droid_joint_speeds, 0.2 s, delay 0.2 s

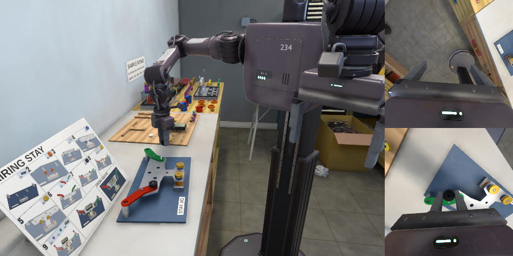R joints 75 89 -94 122 -74 -10 -53, 326 -371 976, 0 0 -100, 8 100 0, 28. L joints -25 138 34 104 -77 41 134, 461 303 1248, 0 0 -100, 0 -100 0, 110. Torso joints 849. Base. Camera 880 429 1441, -62 -69 -39, -74 67 -2

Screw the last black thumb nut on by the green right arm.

[0.04, -0.29, -0.07, -0.19, 0.00, 0.01, -0.10, 1.00, 0.00, -0.01, 0.00, 0.02, 0.01, -0.01, 0.01, 0.00, 0.006, 0.000, 0.000, 0.00]
